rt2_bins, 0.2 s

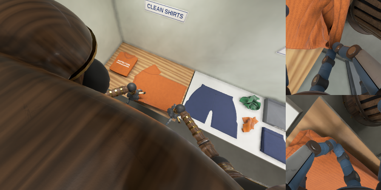R 392 -119 860, 0 0 -100, -18 98 0, 0, tips 0 -5 179, 115 0 177, 2 10 181, -120 0 176. L 273 302 938, 0 0 -100, -8 -100 0, 0, tips 0 11 182, 115 0 177, -2 -6 182, -115 0 177. Base. Head 38 70. Camera 76 34 1937, 27 20 -94, 61 -79 0

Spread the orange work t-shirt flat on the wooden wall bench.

0 130 129 129 128 128 128 255 128 128 128 128 128 128 128 128 128 128 128 128 133 128 131 128 128 126 255 128 128 128 128 128 128 128 128 128 128 128 128 128 128 128 128 128
